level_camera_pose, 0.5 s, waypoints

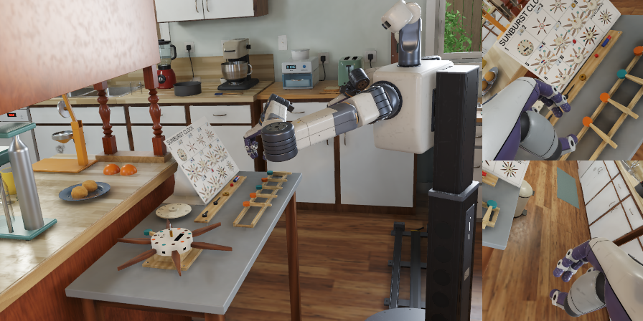R 374 577 2274, -1 100 0, -76 0 65, 17, tips 15 31 124, 24 63 126, 6 64 125, -10 40 66, -21 39 60. L 24 575 1863, 0 100 0, 76 0 -65, 33, tips 15 -23 124, 24 -71 126, 7 -71 126, -10 -40 66, -22 -39 59. Base. Camera 1593, -2 30 95, 100 8 0
R594644818499600500424500565017t500500500i500500500m500500500r500500500l500500500 L506644716500600500576500435033t500500500i500500500m500500500r500500500l500500500 B500500500

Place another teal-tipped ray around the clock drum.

R594644818500600500424500565017t499501500m500499500 Li500499500 B525443398
